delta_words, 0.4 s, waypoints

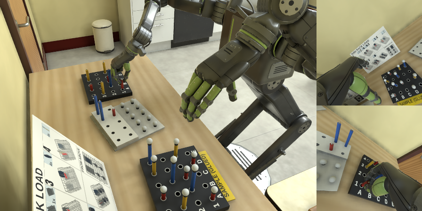R -164 605 967, 1 100 0, -98 1 -22, 5, tips 15 37 124, 24 57 126, 6 56 125, -10 41 61, -21 40 55. L 110 318 420, 0 100 0, 93 0 38, 96, tips 15 12 123, 21 -106 124, 4 -106 125, -13 -107 122, -28 -104 102. Base. Camera 678, 0 61 79, 100 0 0

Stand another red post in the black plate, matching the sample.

R right 1 down 5 near 1 close 5t500504499i500498499m500499500r500499500l500500500 L right 0 tipaway 0 B500500500
